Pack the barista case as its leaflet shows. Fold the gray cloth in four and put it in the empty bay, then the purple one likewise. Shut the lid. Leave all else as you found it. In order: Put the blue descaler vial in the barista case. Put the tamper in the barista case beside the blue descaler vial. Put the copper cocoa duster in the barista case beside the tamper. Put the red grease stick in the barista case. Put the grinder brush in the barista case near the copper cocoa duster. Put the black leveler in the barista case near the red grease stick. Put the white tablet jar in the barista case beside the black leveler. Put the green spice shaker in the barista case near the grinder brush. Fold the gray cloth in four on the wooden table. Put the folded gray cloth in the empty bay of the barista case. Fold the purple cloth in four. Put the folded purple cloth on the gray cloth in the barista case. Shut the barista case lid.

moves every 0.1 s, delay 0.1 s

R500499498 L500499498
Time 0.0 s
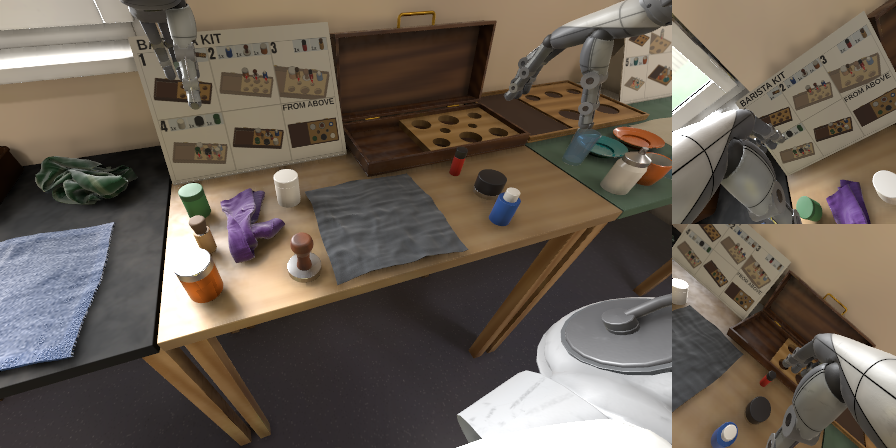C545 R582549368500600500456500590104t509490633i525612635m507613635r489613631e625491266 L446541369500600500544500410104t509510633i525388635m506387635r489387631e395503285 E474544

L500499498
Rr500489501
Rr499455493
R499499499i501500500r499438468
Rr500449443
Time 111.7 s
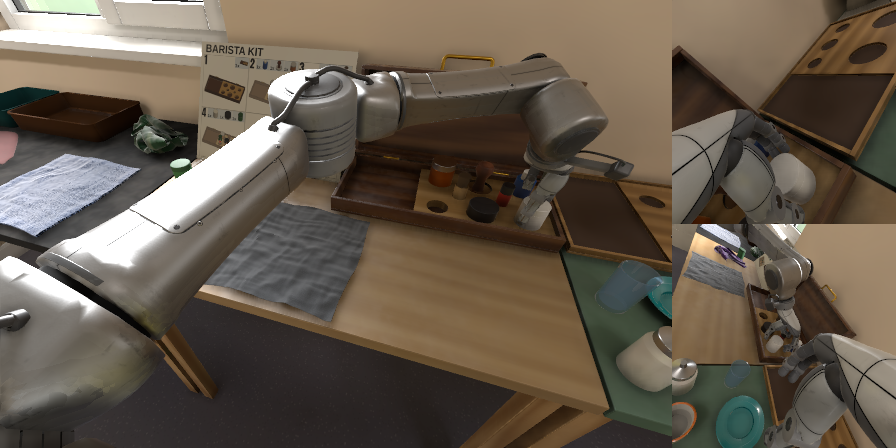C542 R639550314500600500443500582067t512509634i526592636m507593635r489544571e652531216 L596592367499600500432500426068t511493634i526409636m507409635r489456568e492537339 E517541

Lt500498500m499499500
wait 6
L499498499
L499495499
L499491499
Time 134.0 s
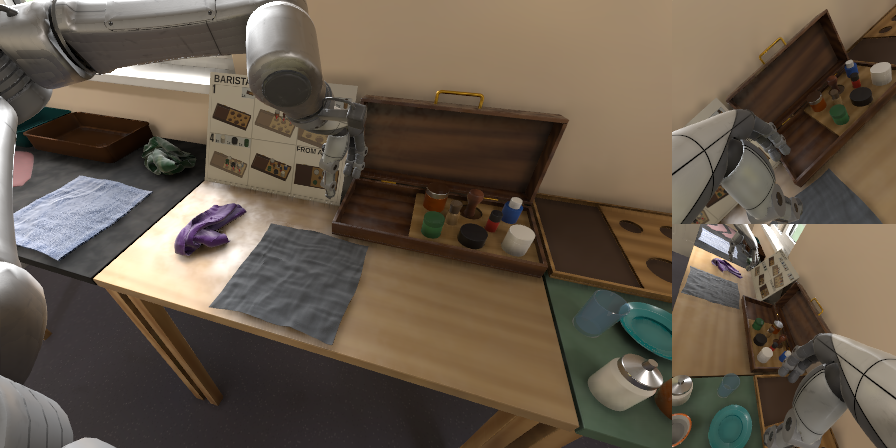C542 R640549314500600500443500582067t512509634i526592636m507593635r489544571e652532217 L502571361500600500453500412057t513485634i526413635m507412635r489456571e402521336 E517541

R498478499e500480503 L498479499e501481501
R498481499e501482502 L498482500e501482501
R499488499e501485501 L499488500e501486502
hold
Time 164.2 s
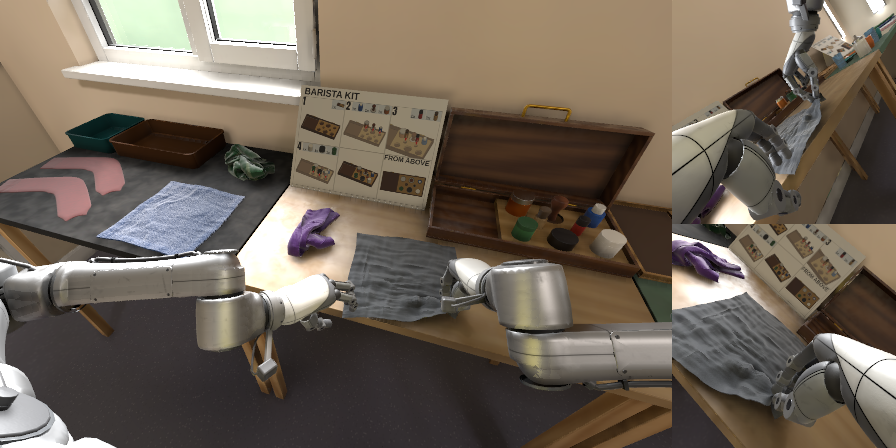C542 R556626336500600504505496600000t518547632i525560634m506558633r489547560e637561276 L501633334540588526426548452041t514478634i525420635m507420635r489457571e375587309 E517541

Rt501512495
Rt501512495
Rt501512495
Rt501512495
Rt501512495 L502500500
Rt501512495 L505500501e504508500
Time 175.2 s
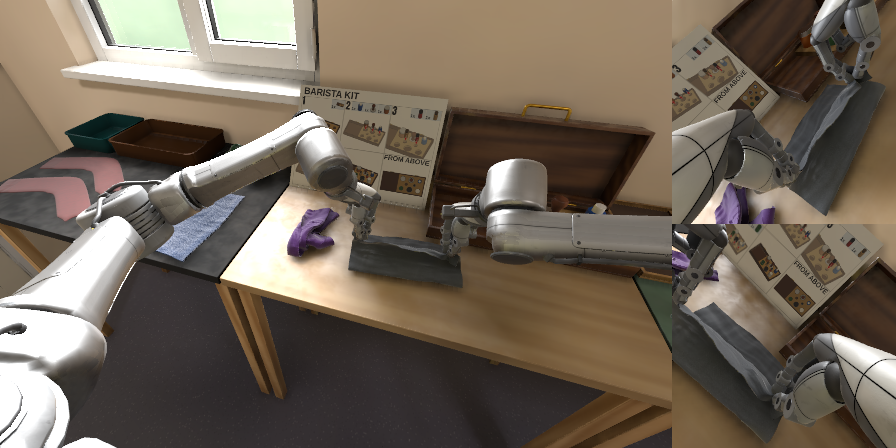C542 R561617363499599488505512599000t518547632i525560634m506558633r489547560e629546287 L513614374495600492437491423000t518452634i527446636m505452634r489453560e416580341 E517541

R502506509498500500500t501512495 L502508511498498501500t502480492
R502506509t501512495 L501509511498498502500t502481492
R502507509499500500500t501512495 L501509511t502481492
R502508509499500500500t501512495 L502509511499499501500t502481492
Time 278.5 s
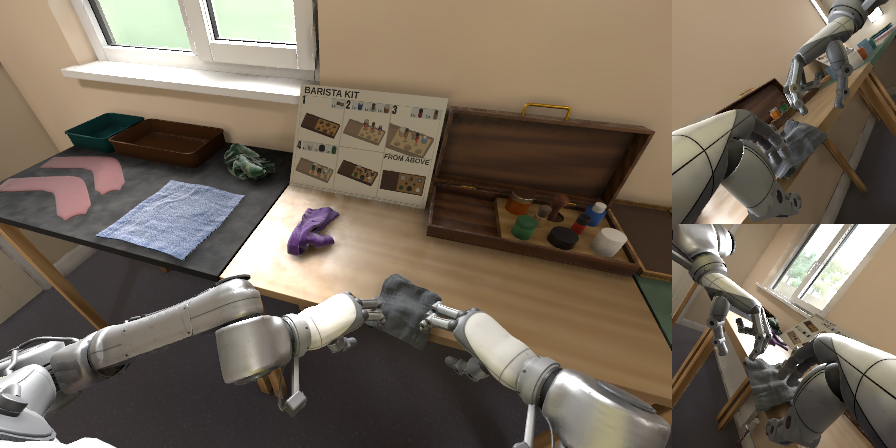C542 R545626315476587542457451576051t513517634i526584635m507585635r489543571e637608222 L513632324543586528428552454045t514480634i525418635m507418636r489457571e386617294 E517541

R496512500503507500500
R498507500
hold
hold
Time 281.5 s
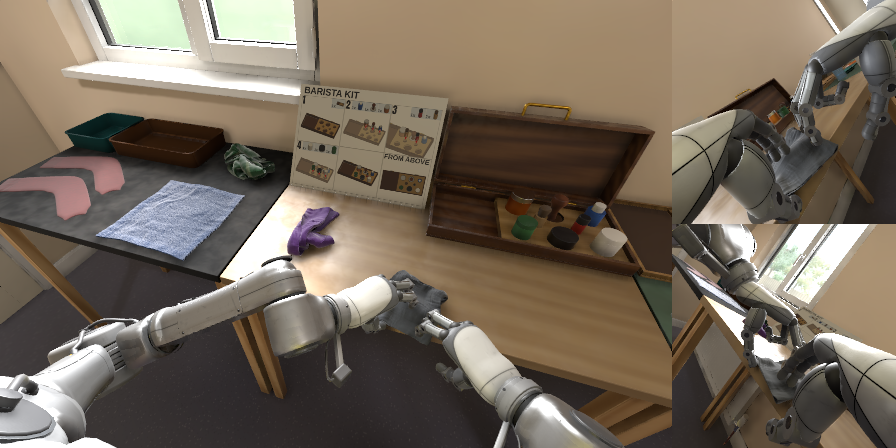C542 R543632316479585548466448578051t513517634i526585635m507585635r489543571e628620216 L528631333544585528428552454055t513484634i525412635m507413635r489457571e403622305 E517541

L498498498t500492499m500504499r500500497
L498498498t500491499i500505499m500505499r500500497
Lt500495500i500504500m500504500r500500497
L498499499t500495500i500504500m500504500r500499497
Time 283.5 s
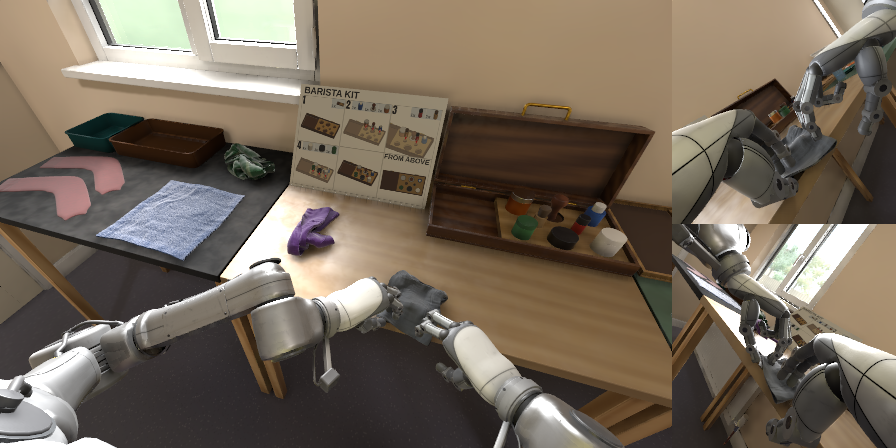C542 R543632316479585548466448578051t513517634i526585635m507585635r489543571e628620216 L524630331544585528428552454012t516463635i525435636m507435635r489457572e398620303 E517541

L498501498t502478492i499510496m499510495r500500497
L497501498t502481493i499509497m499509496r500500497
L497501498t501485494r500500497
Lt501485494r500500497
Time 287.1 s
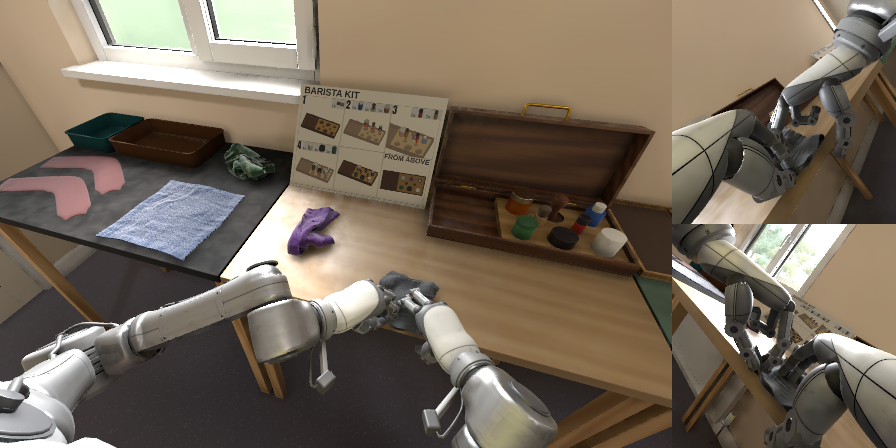C542 R537634329487585551479447582066t512510634i526592635m507592635r489543571e612633227 L523631331544585528428552454000t518455633i525438635m506441634r489453560e397620302 E517541

R498496506e502497512 Lt501483493
R499495505e501497510 Lt501483493
R499494503e500498508 Lt501483493
R499493502e500499508 Lt501483493
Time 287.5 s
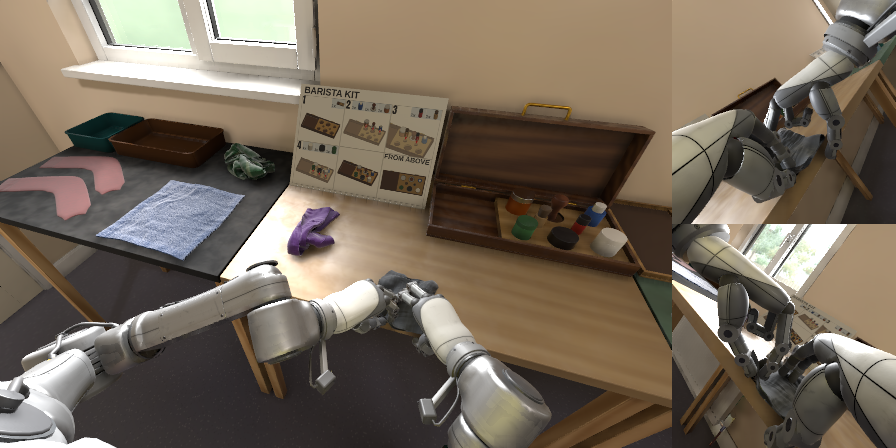C542 R536633331487585551479447582066t512510634i526592635m507592635r489543571e612632231 L523631331544585528428552454000t518455633i525438635m506441634r489453560e397620302 E517541

R499493502e500499507 Lt501483493
R500495501t500502500i499499500m500499500 Lt501483493
R501496499t500508500i499496500m500497500r500500499 Lt501483493
R501498497t500502500i500498500m500499500r500501500 Lt501483493
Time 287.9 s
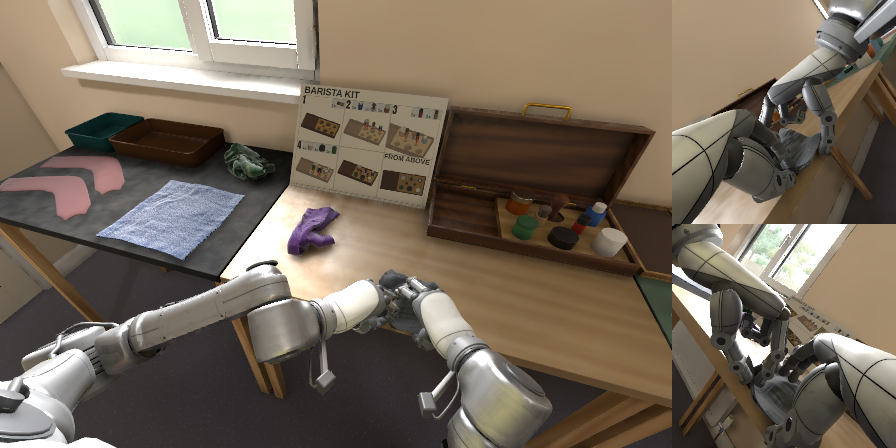C542 R536631332487585551479447582065t512511634i526592635m507592635r489543571e612631234 L523631331544585528428552454000t518455633i525438635m506441634r489453560e397620302 E517541

R501498497t500502500i500497500m500497500r500500501 Lt501483493
R501498497t500506500i500497500m500497500r500501500 Lt501483493
R501498497t500509499i500496500m500495499r500500498 Lt501483493
R501499497t500499500i500499500m500499500r500500501 Lt501483493
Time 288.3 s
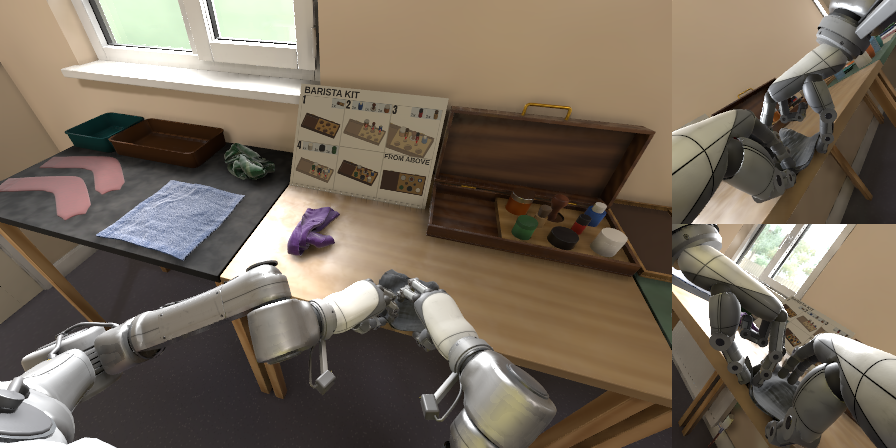C542 R536630331487585551479447582055t513517634i525587635m507588635r489544571e613631233 L523631331544585528428552454000t518455633i525438635m506441634r489453560e397620302 E517541

R501499497t500498500i500497500m500497500r500500501 Lt501483493
Ri500495500m500496500r500500501 Lt501483493
R501498498t500499500m500495500 Lt501483493
R501498497i500496500m500495500 Lt501483493
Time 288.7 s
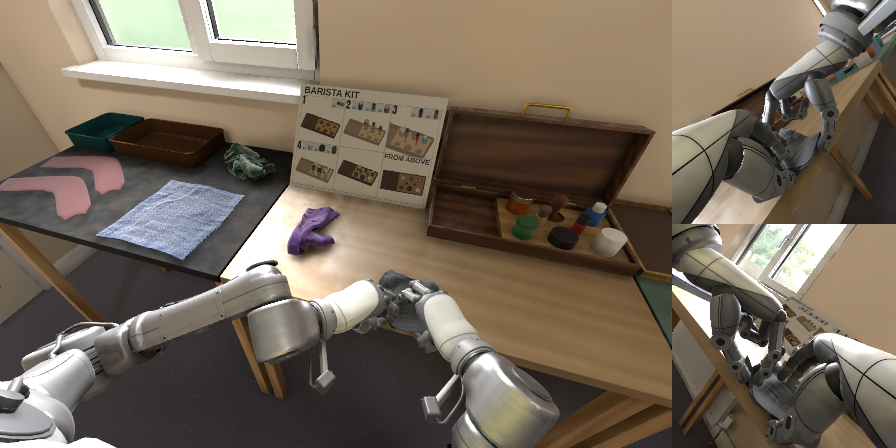C542 R537630331487585551479447582051t513516634i525583635m507584635r489544571e613631232 L523631331544585528428552454000t518455633i525438635m506441634r489453560e397620302 E517541

R501498497i500496500m500496500 Lt501483493
R501499497i500496500m500496500 Lt501483493
R501498497t500502500i500501500m499500500 Lt501483493
R501498497t501509500i500498500m500497500r500500499 Lt501483493
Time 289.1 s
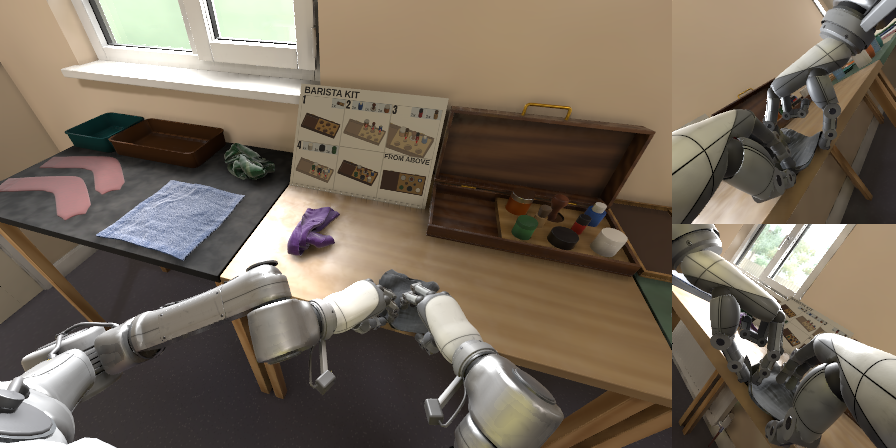C542 R537630330487585551479447582046t513515634i525578635m507578635r489544571e613631232 L523631331544585528428552454000t518455633i525438635m506441634r489453560e397620302 E517541

Rt500502500i500499500m500499500r500499500 Lt501483493
R501499497t500503500i500496500m500496500r500500501 Lt501483493
R501500497t501504500i500496500m500496500 Lt501483493
R501501497t501508500i500496500m500496500 Lt501483493
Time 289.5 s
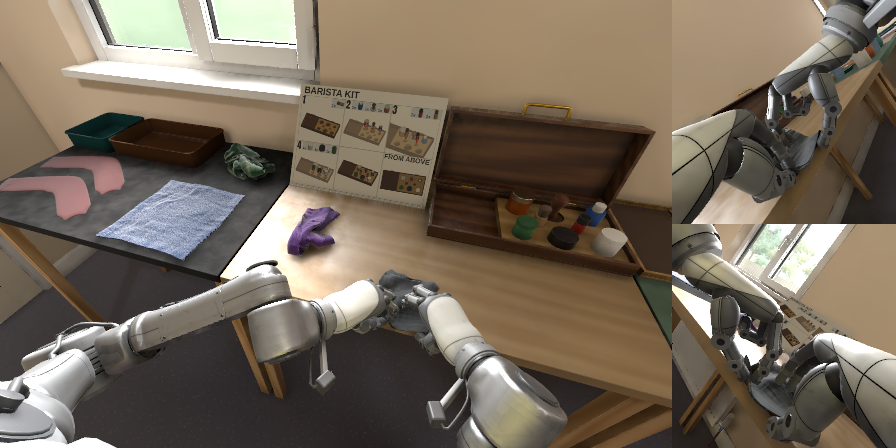C542 R538629329487585551479447582039t514520634i525576635m507576635r489543572e614631231 L523631331544585528428552454000t518455633i525438635m506441634r489453560e397620302 E517541

R500501497t502510500i500496500m500496500 Lt501483493
R501501497t502510500i500496500m500496500r500500499 Lt501483493
R501501497t501503500i500496500m500496500 Lt501483493
R501501497t500503500i500496500m500496500 Lt501483493
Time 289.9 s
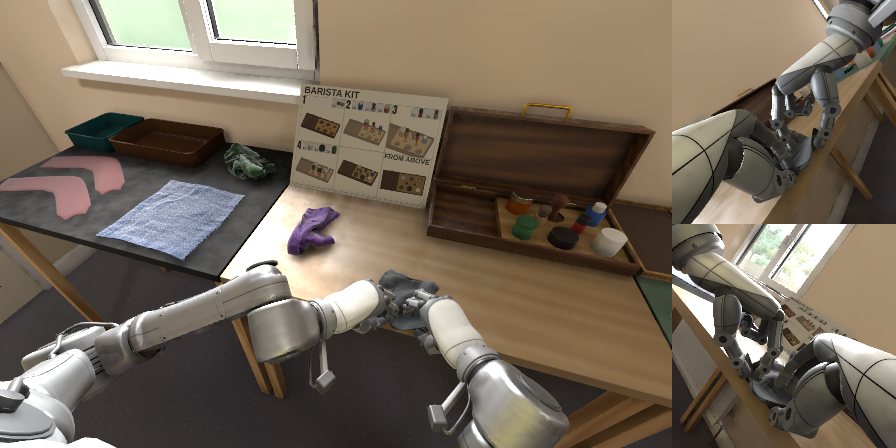C542 R538630328487585551479447582022t516532634i525571635m507570635r489544572e614631230 L523631331544585528428552454000t518455633i525438635m506441634r489453560e397620302 E517541

R501501496t500503500i500496500m500496500 Lt501483493
Rt501506500i500496500m500496500 Lt501483493
R501500497t501503500i500496500m500496500 Lt501483493
R501501497t501503500i500495500m500496500 Lt501483493
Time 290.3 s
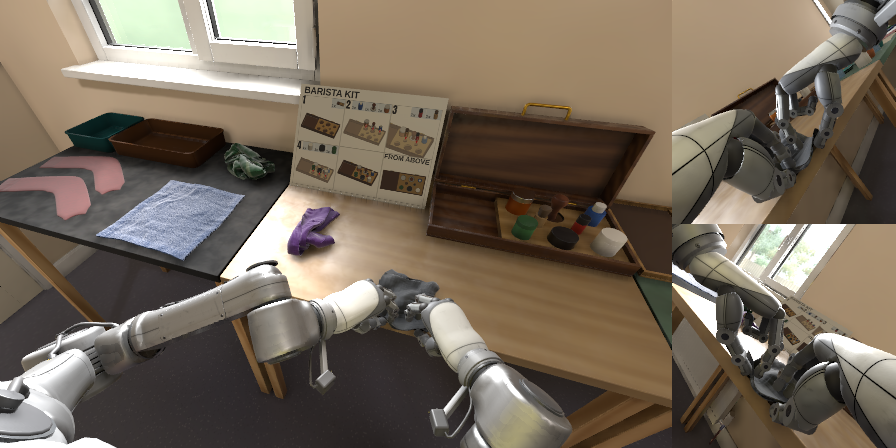C542 R538631327487585551479447582013t516536634i525565635m507565635r489544571e614631228 L523631331544585528428552454000t518455633i525438635m506441634r489453560e397620302 E517541

R501501497t500503500i500495500m500495500 Lt501483493
Rt501503500i500495500m500495500 Lt501483493
R500500498t501503500i500495500m500495500 Lt501483493
Rt501503500i500495500m500495500 Lt501483493
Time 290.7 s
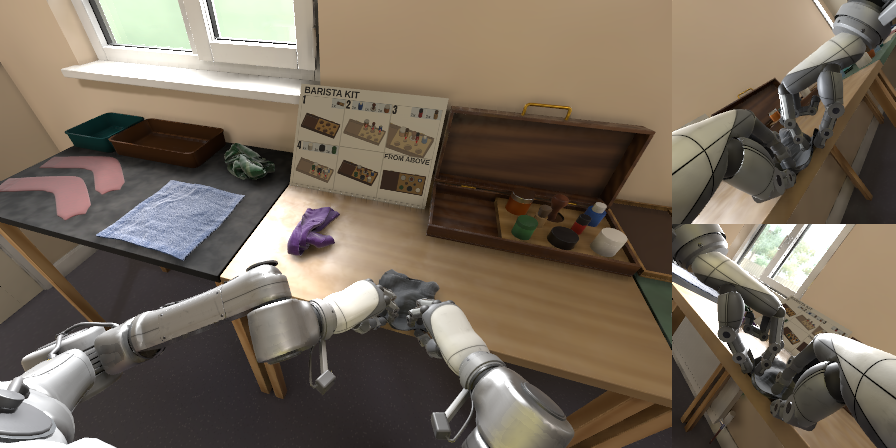C542 R539631327487585551479447582004t517539634i526559636m507559635r489544571e614631227 L523631331544585528428552454000t518455633i525438635m506441634r489453560e397620302 E517541

Rt501503500i500495500m500495500 Lt501483493
Rt501504500i500494499m500495500 Lt501483493
Rt501506500m500494500 Lt501483493
Rt501504499m500497499 Lt501483493
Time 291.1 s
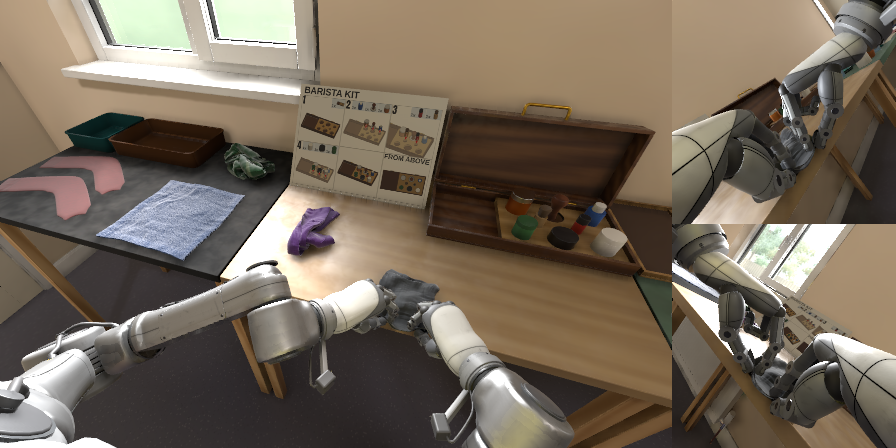C542 R539631326487585551479447582000t517539635i526555636m507555636r489544571e614631227 L523631331544585528428552454000t518455633i525438635m506441634r489453560e397620302 E517541

Rt502513496i498493498m499493496r500500499 Lt501483493
Rt503522492i496489496m499489494r500500497 Lt501483493
Rt503528489i495487494m498487492r500500497 Lt501483493
Rt503528489r500500497 Lt501483493
Rt503527489m496487493r500500497 Lt501483493
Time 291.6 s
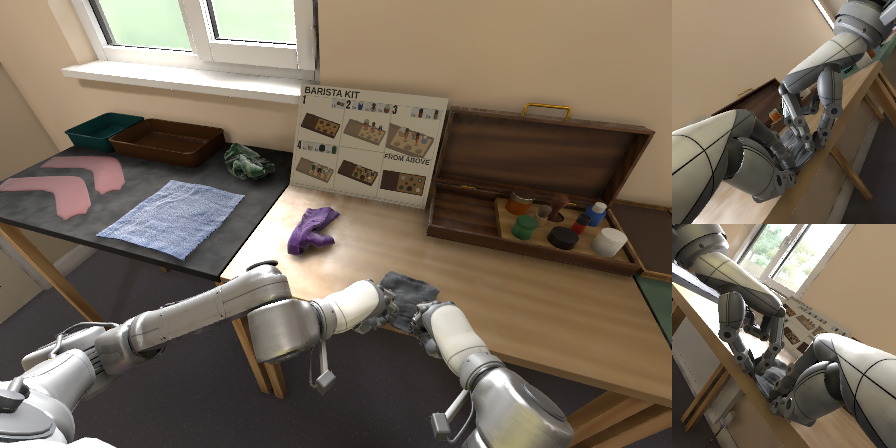C542 R539631326487585551479447582000t517540635i525553635m509554636r489544569e614631227 L523631331544585528428552454000t518455633i525438635m506441634r489453560e397620302 E517541

Rt503526489r500500497 Lt501483493
R500498500t503526490r500500497 L500498500t501483493
R501495501499500500500t503526490r500501497 L500495501t501483493
R501492502t503526490r500501497 L500491502499500501500t501483493
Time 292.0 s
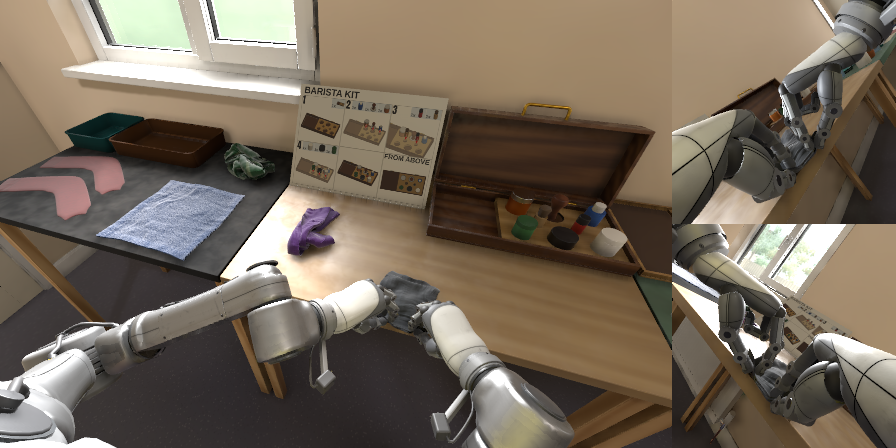C542 R539631326487585551479447582000t517541635i525554635m508554636r489544565e614631227 L523631331544585528428552454000t518455633i525438635m506441634r489453560e397620303 E517541

R501487504499500500500t503526490 L501487504t501483493e505496510
R502483505499500500500t503526490r500501498 L502483505499500500500t501483493
R502482505498500500500t503526490 L502482506498500500500t501483493
R502482505498500500500t503526490r500501499 L502482506498500501500t501483493
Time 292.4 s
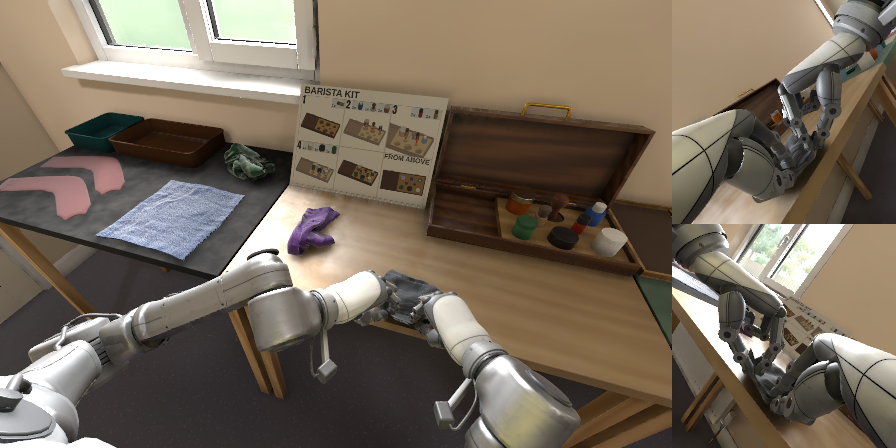C542 R539626328486586550479449583000t517541635i525554635m508554636r489545562e616629232 L523626333543586527428551453000t518455633i525438635m506441634r489453560e399618306 E517541

R502481506498500501500t503526490r500501499 L502482506498500501500t501483493
R503481506t503526490e508487521 L502481506t501483493
R503481506498500500500t503526490e509486522 L503480507498500500500t501483493
R503479507498500500500t503526489 L504479508498500501500t501483493
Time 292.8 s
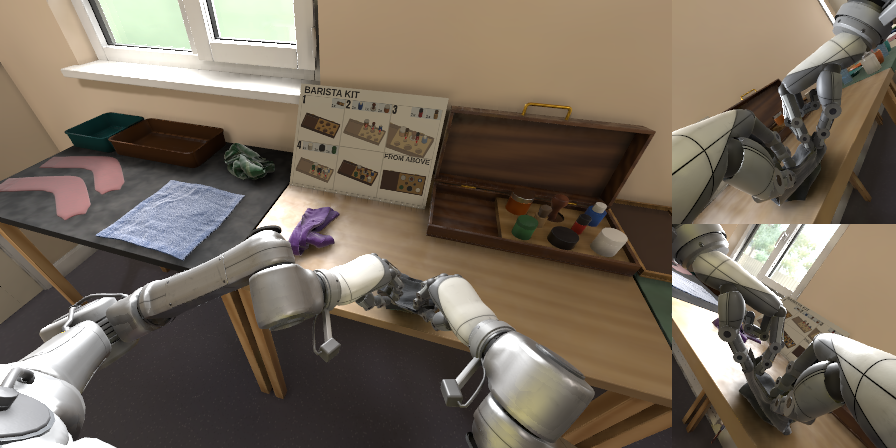C542 R540619331486587547480451585000t517541635i525554635m508554636r489546560e618625240 L524619336543587525427549452000t518455633i525438635m506441634r489453560e401614313 E517541

R504477509497500501500t503526489i497486494 L504478509498500501500t501483493
R505476510497500501500t503526489 L505477509497500501500t501483493
R505476510498500501500t503526490 L505476509497500501500t501482493
R505477509498500501500t503526489i495489495 L505476509497500501500t501482493e512487517
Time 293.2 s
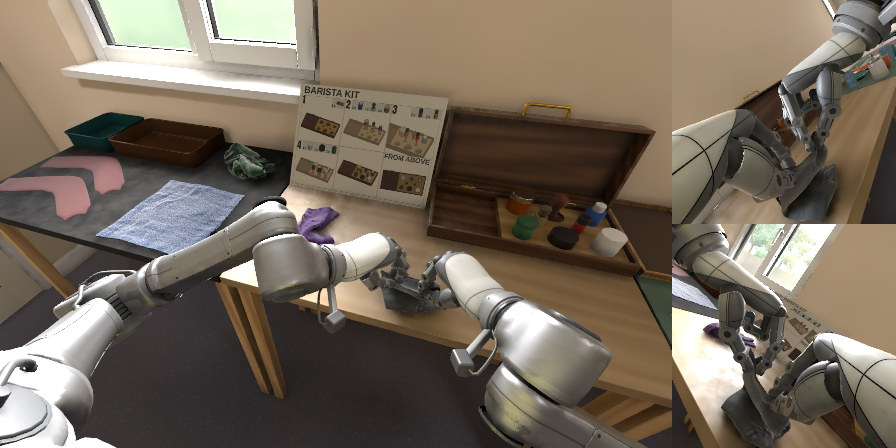C542 R542610335485589543480454587000t517542635i527552635m508554636r489546560e621619250 L526610339541589521427546450000t518455633i525438635m506441634r489453560e405608321 E517541

R505476509497500501500t503526489m497486492 L505476510t501482492
R505476510t503526489 L505476510498500500500t501482492
R506477511498500500500t503526489 L505477511497500501500t501482492i499512496
R506477511498500500500t503526489 L505477511497500501500t501482492
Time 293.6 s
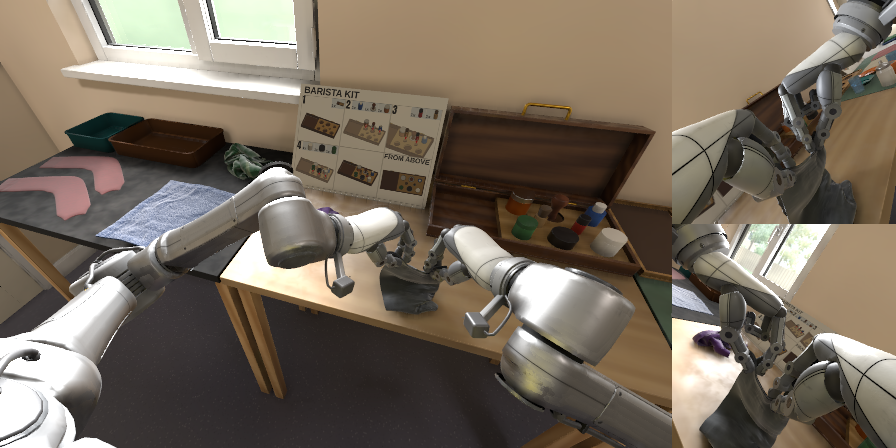C542 R544601339484590540481457588000t517542635i527552635m507554636r489546560e623611259 L528601344541590518426544449000t518454633i525438635m506441634r489453560e410602328 E517541

R506476512497500501500t503526489 L506477512498500501500t501482493
R506476512t503526489e508476517 L506477513498500500500t501482493m500508497
R506476513498500501500t503526489 L506476513498500500500t502482492
R506477514498500501500t503526489 L506476514498500501500t502482492m500509496
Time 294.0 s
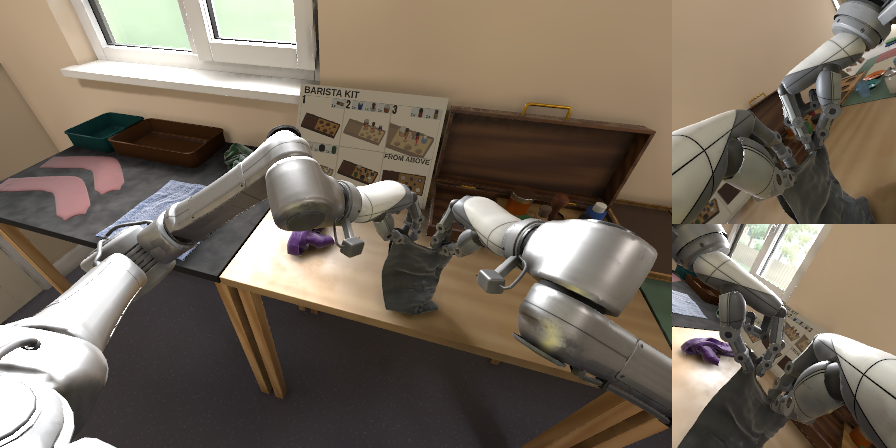C542 R546591344483591537481460590000t517542635i527552635m506554636r489546560e626602267 L531591349539591514426541447000t518454633i526438635m506441634r489453560e414594335 E517541

R506477514498500501500t503526489 L506477515498500501500t502481492e513486511
R506477514498500500500t503526489 L506477515t502481492
R506477515t503526489 L506477514499499500500t502481492
R507477515499500500500t503526489 L506477515499499500500t502481492
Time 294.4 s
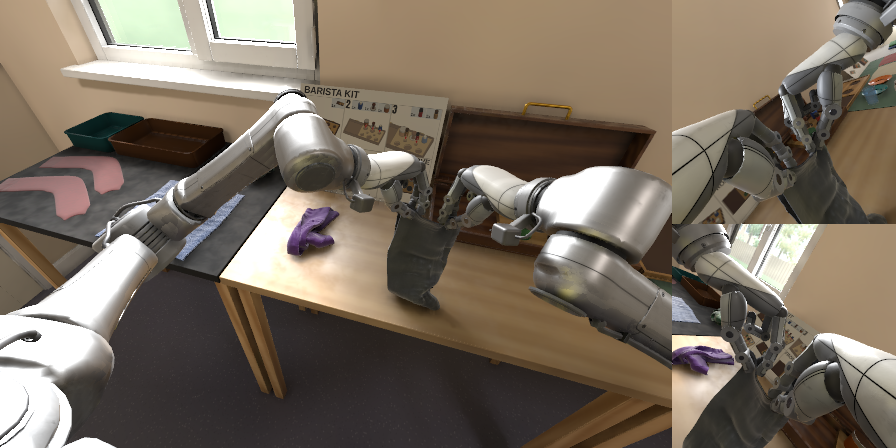C542 R549582351482592533482463591000t517542635i527552635m506554636r489546560e628592273 L533582355539592511425538446000t518455633i526438635m506441634r489453560e419587340 E517541

R507478515t503526489 L506478515499500500500t502481492
R507478515500500501500t503526489 L507478515t502481492
R507478516t503526489 L507479516500500500500t502481492
R507479515500500500500t503526489 L507480516t502481492
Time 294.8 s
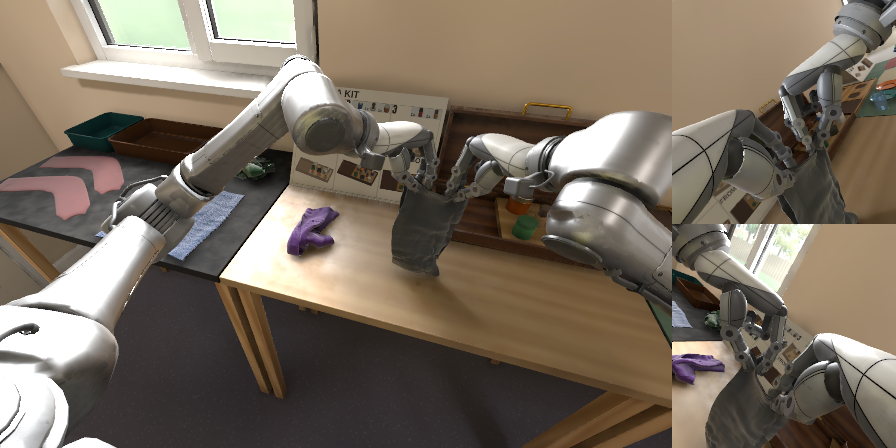C542 R552573357481593532482465592000t517542635i527552635m506554636r489546560e628584278 L536572362538592510425537445000t518455633i526438635m506441634r489453560e424580344 E517541

R506481514t503526489 L506481514t502481492e513489506
R505484512t503526489 L505484511t502481492e512493504
R504488508t503526489 L503488508t502481492
R502492504t503526489 L501493505t502481492
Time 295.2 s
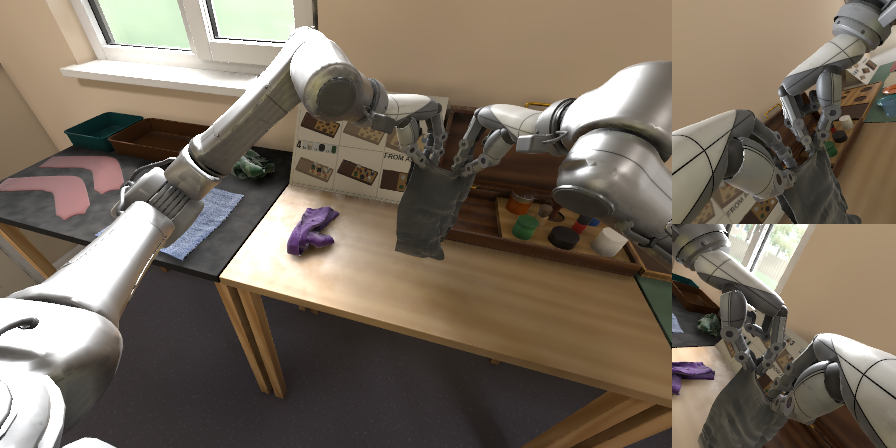C542 R554565364481593531481465592000t517542635i527552635m506554636r489546560e628578281 L539565369538592509425537445000t518455633i526438635m506441634r489453560e428575346 E517541

Rt503526489 Lt502481492
R500499499t503526489 L500498499t502481492
Rt503526489 Lt502481492
Rt503526489 Lt502481492
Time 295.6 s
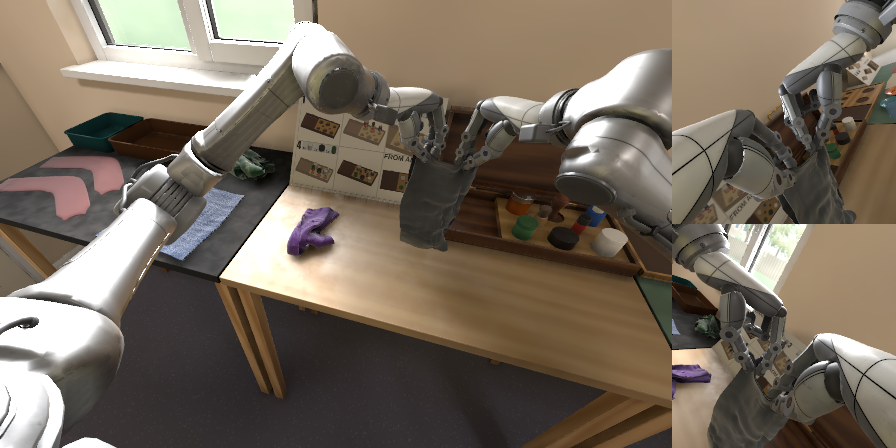C542 R555563365481593532482465592000t517542635i527552635m506554636r489546560e628577282 L539563370538592510425537445000t518455633i526438635m506441634r489453560e429574346 E517541

Rt503526489 Lt502481492
Rt503526489 Lt502481492
Rt503526489 Lt502481492
Rt503526489 Lt502481492
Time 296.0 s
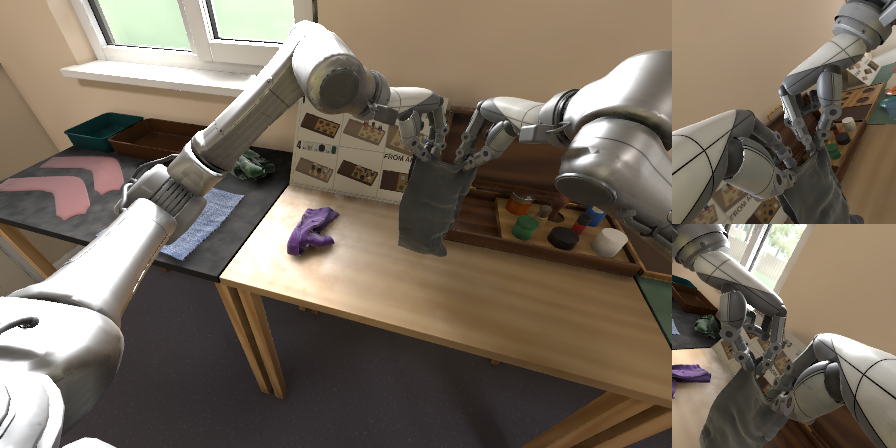C542 R555564365481593532482465592000t517542635i527552635m506554636r489546560e628577282 L539563370538592510425537445000t518455633i526438635m506441634r489453560e429574346 E517541

Rt503526489 Lt502481492
Rt503526489 Lt502481492
Rt503526489 Lt502481492
Rt503526489 Lt502481492
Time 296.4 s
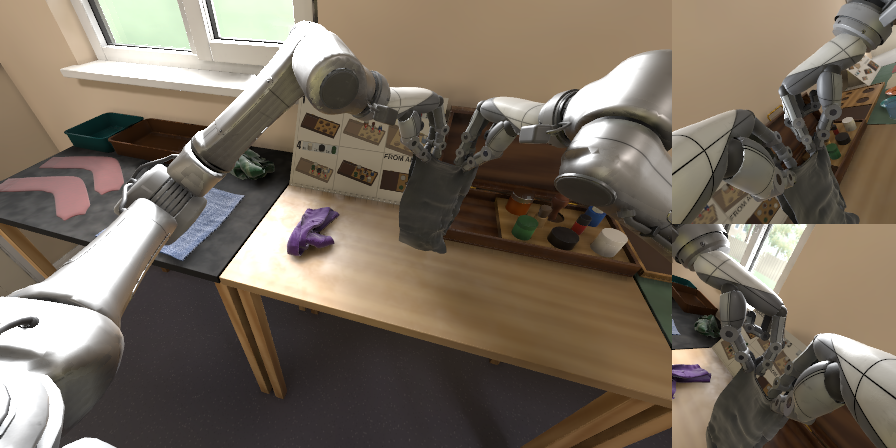C542 R555564365481593532482465592000t517542635i527552635m506554636r489546560e628577282 L539563370538592510425537445000t518455633i526438635m506441634r489453560e429574346 E517541

Rt503526489 Lt502481492 B503497500
Rt503526489 Lt502481492 B512490500
Rt503526489 Lt502481492 B524481501
Rt503526489 Lt502481492 B535473501
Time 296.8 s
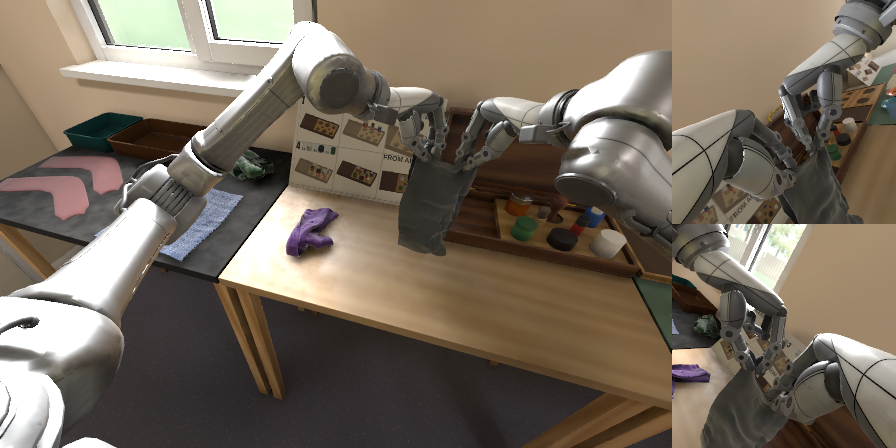C542 R556563366482593532482465592000t517542635i527552635m506554636r489546560e629577283 L540563370539592510425537445000t518455633i526438635m506441634r489453560e431574347 E517541

Rt503526489 Lt502481492 B542467500
Rt503526489 Lt502481492 B544465500
Rt503526489 Lt502481492 B543466501
Rt503526489 L497497496500500500500t502481492 B538470501
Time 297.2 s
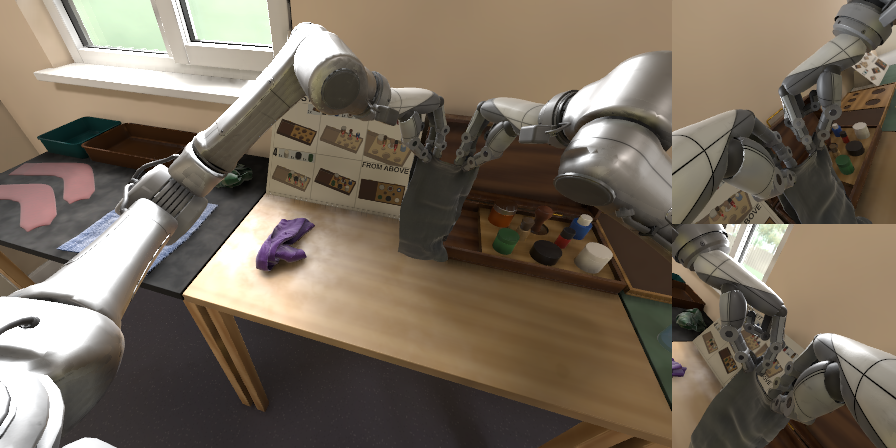C542 R555564366481593532482465592000t517542635i527552635m506554636r489546560e627577281 L540564370538592510425537445000t518455633i526438635m506441634r489453560e429574346 E517541

Rt503526489 Lt502481492 B529477500
Rt503526489 Lt502481492 B518486500
Rt503526489 Lt502481492
Rt503526489 Lt502481492
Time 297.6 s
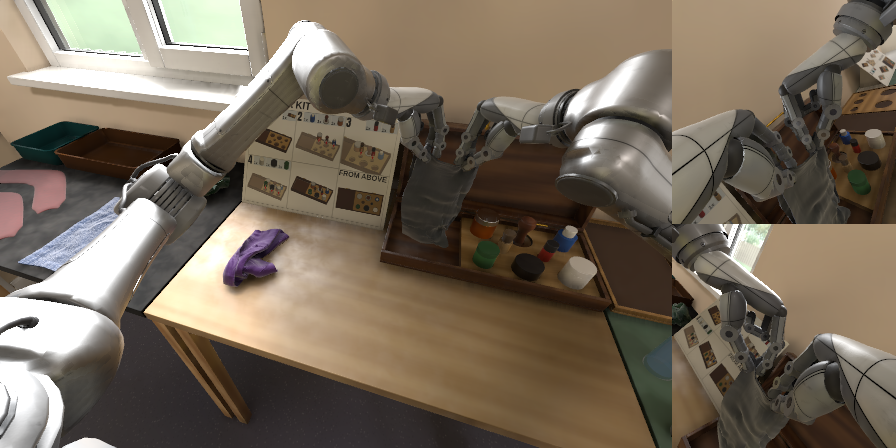C542 R555564365481593532482465592000t517542635i527552635m506554636r489546560e626576281 L539564369538592509425536445000t518455633i526438635m506441634r489453560e428574345 E517541

Rt503526489 Lt502481492
Rt503526489 Lt502481492
Rt503526489 Lt502481492
Rt503526489 Lt502481492
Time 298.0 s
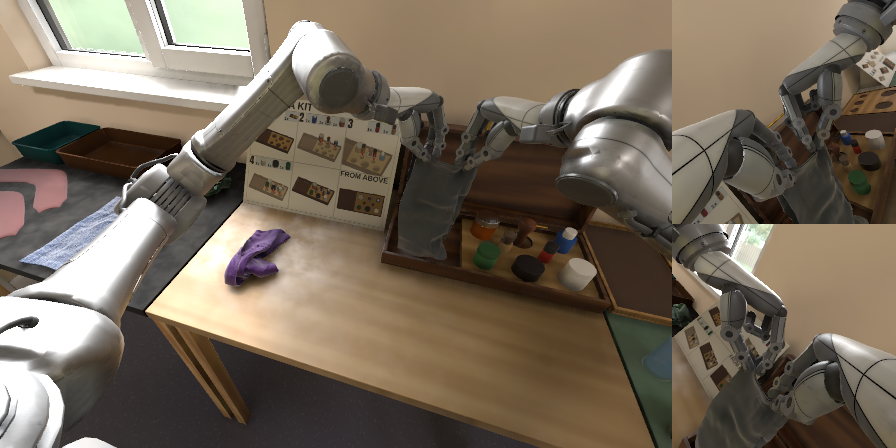C542 R555563365481593532482465592000t517542635i527552635m506554636r489546560e628577282 L540563370538592510425537445000t518455633i526438635m506441634r489453560e430574347 E517541

Rt503526489 Lt502481492
Rt503526489 Lt502481492
R499498498t503526489 Lt502481492
Rt503526489 Lt502481492
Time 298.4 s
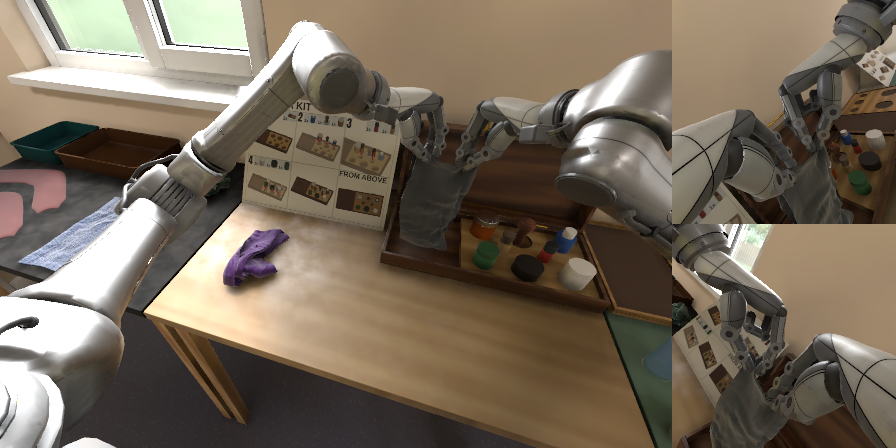C542 R555564365481593532482465592000t517542635i527552635m506554636r489546560e628577282 L539563370538592509425537445000t518455633i526438635m506441634r489453560e429574346 E517541

Rt503526489 Lt502481492
Rt503526489 Lt502481492
Rt503526489 Lt502481492
Rt503526489 Lt502481492
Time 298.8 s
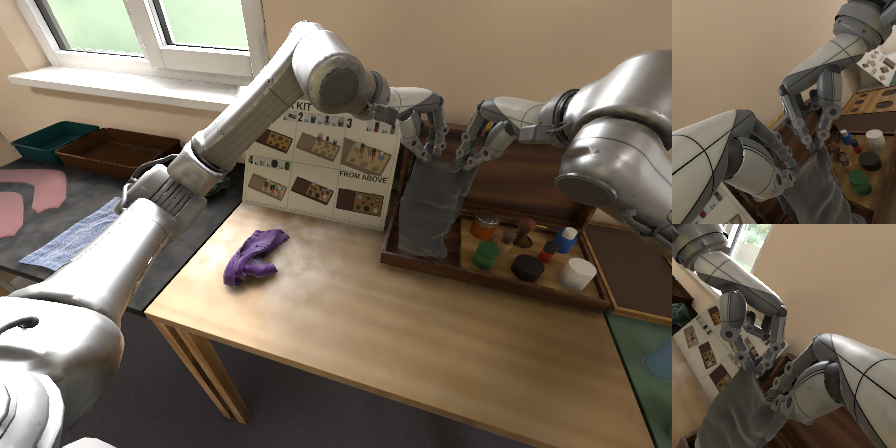C542 R555564365481593532482465592000t517542635i527552635m506554636r489546560e628577282 L539564370538592509425537445000t518455633i526438635m506441634r489453560e429574346 E517541

Rt503526489 Lt502481492
Rt503526489 Lt502481492
Rt503526489 Lt502481492
Rt503526489 Lt502481492
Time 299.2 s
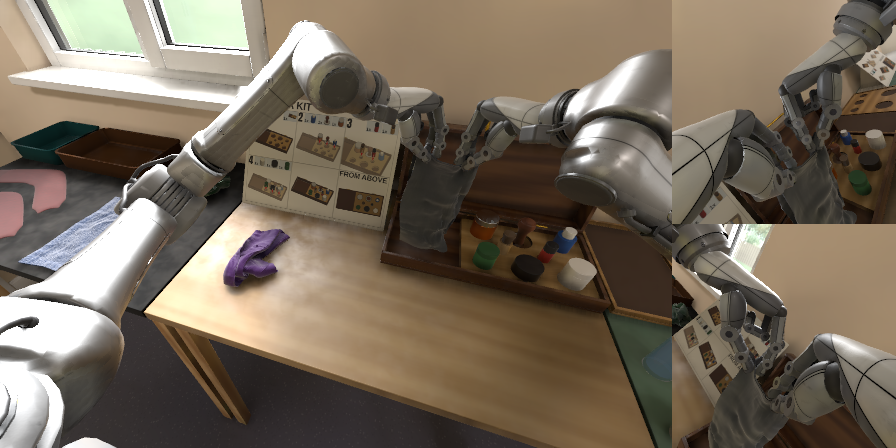C542 R555563365481593532482465592000t517542635i527552635m506554636r489546560e628577282 L539563370538592509425537445000t518455633i526438635m506441634r489453560e429574346 E517541

Rt503526489 Lt502481492
Rt503526489 Lt502481492
Rt503526489 Lt502481492
Rt503526489 Lt502481492
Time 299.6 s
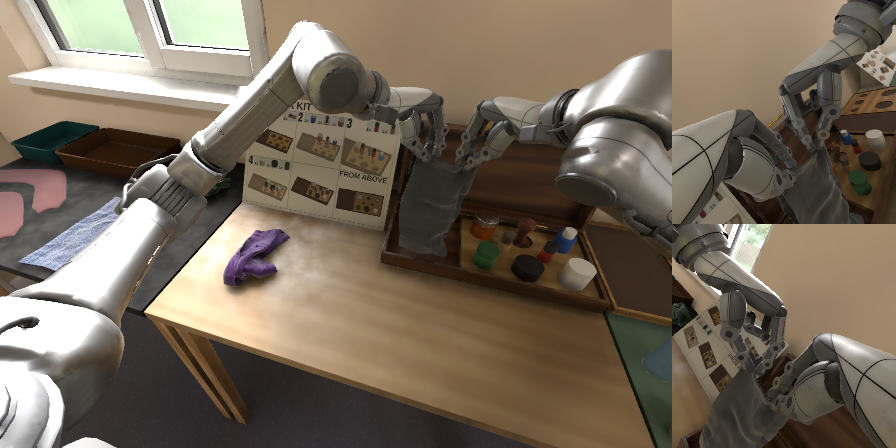C542 R555563365481593532482465592000t517542635i527552635m506554636r489546560e628577282 L539563370538592509425537445000t518455633i526438635m506441634r489453560e429574346 E517541

R500500499t503526489 L500500499t502481492
R500503500t503526489 L500502500t502481492
R501506501t503526489 L501506501t502481492
R502510502t503526489 L502510502t502481492
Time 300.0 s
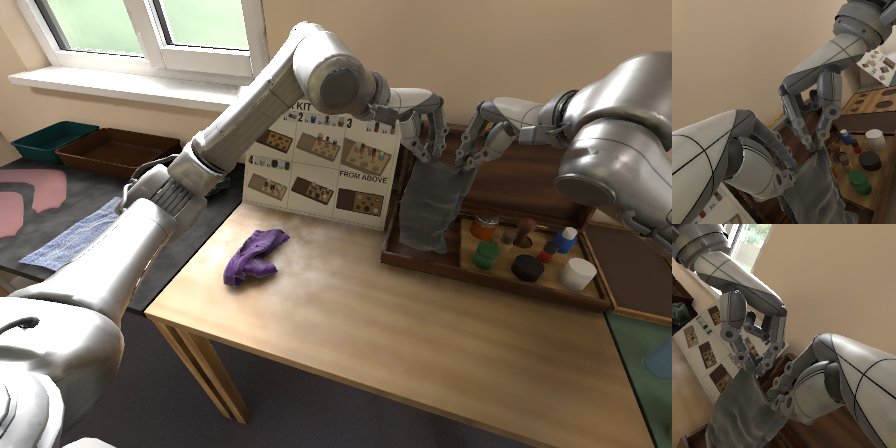C542 R555564365481593532482465592000t517542635i527552635m506554636r489546560e628577282 L540564370538592509425537445000t518455633i526438635m506441634r489453560e429574346 E517541

R502512502t503526489 L502513502t502481492
R502513503t503526489 L502514503t502481492
R503513504t503526489 L502513504t502481492
R503512505t503526489 L502512505t502481492
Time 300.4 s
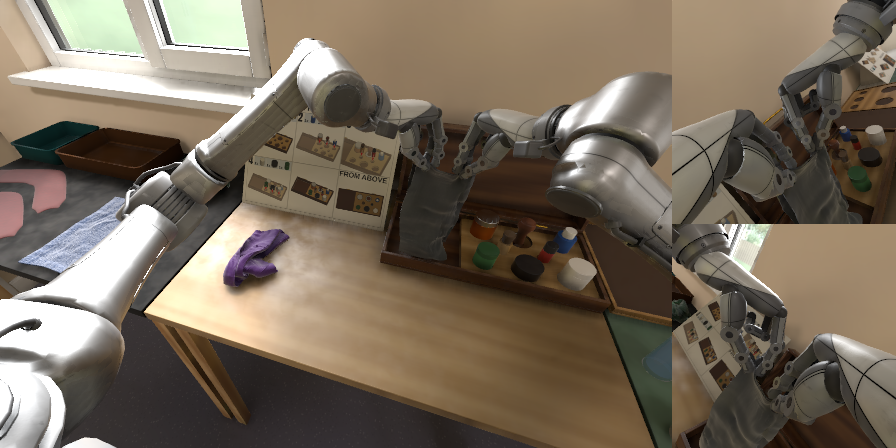C542 R556569367481593532482465592000t517542635i527552635m506554636r489546560e628581280 L541569372538592509425536445000t518455633i526438635m506441634r489453560e429577346 E517541

R503511506t503526489 L502511506t502481492
R503510507t503526489 L503509507t502481492
R503509508t503526489 L503508508t502481492
R503507508t503526489 L503508509t502481492
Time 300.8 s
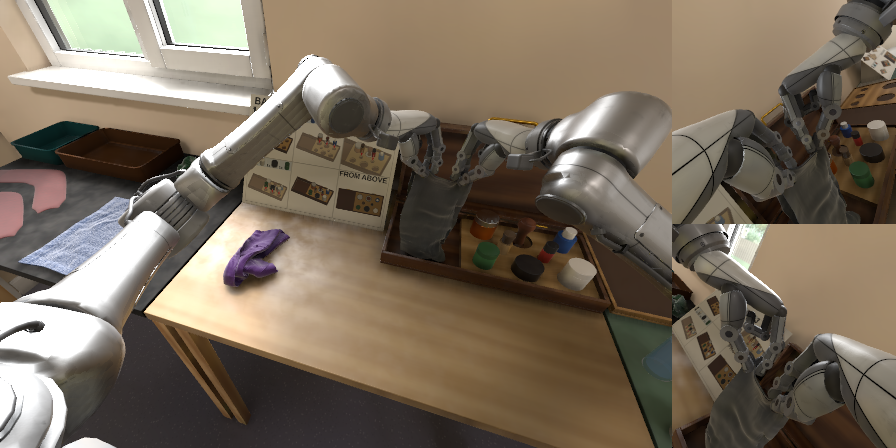C542 R558575370481593532482465592000t517542635i527552635m506554636r489546560e627584279 L542574375538592509425536445000t518455633i526438635m506441634r489453560e429580345 E517541

R503507508t503526489 L503508509t502481492
R503508509t503526489 L503508508t502481492e506508498
R503508509t503526489 L502508508t502481492
R503509509t503526489 L502508509t502481492
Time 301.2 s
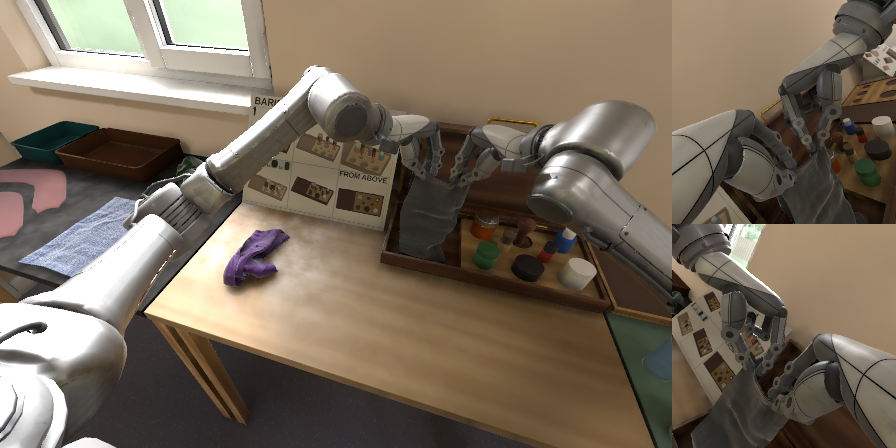C542 R559578374481593532482465592000t517542635i527552635m506554636r489546560e626585279 L543578379538592509425536445000t518455633i526438635m506441634r489453560e431582344 E517541

R503509509t503526489 L503509509t502481492
R503509509t503526489 L503509509t502481492
R503509509501500500500t503526489 L503509509t502481492
R503509509t503526489 L503509509501500500500t502481492
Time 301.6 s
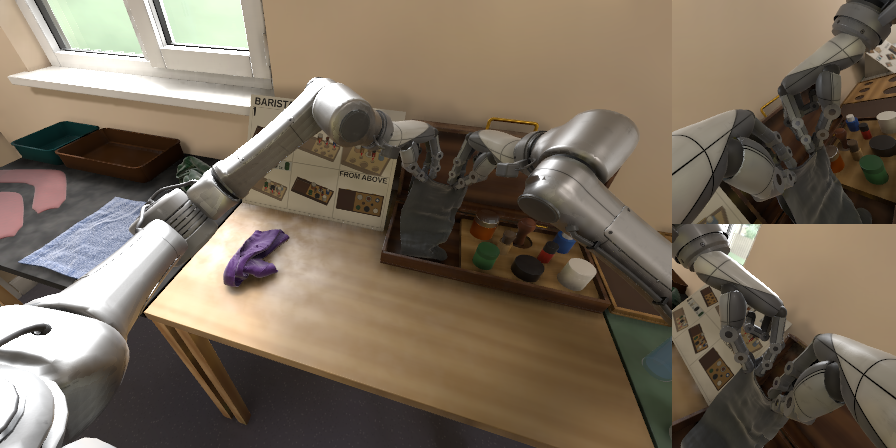C542 R560583378481593532482465592000t517542635i527552635m506554636r489546560e625587279 L545583383538592509425536445000t518455633i526438635m506441634r489453560e432584344 E517541

R503509508t503526489 L503509509t502481492e501499501
R503509509t503526489 L502509509t502481492e498494502
R502509509t503526489 L502508509t502481492e500497501
R502508509t503526489 L502509509t502481492e504502500
